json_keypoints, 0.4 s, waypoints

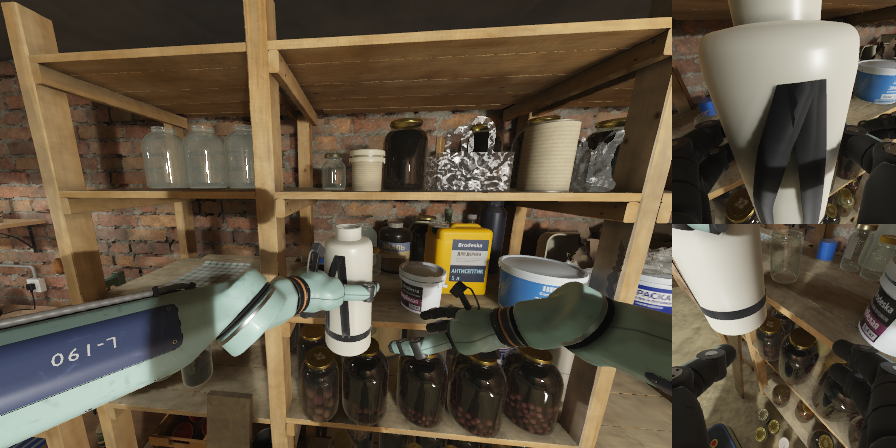R 527 -129 59, 59 60 -54, 71 -70 0, 111, tips 0 -68 177, 15 66 178, -15 67 178. L 549 28 168, 87 -43 -25, -44 -90 0, 100, tips 0 63 177, 15 -60 178, -15 -59 178. Camera 62 9 392, 98 9 -18, 9 -100 0
{"right": {"points": [456.5, -200.4, 123.6, 480.8, -82.3, 59.1, 574.1, -174.8, 58.6], "thumb": [0.0, -67.6, 176.6], "index": [15.2, 65.8, 178.4], "middle": [-15.2, 66.8, 177.8]}, "left": {"points": [444.5, 79.6, 197.4, 522.2, -25.9, 167.9, 575.5, 82.1, 167.8], "thumb": [0.0, 63.5, 176.7], "index": [15.2, -59.6, 178.1], "middle": [-15.2, -59.3, 178.1]}}

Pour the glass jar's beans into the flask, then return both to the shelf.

{"right": {"points": [457.1, -200.3, 123.5, 480.9, -81.9, 58.9, 574.8, -174.8, 58.3], "thumb": [0.0, -67.5, 176.5], "index": [15.2, 66.2, 178.3], "middle": [-15.2, 67.6, 177.7]}, "left": {"points": [520.7, 49.3, 210.8, 609.8, -42.1, 181.2, 648.1, 56.0, 181.3], "thumb": [0.0, 39.6, 175.7], "index": [15.2, -40.7, 177.1], "middle": [-15.2, -39.5, 177.1]}}
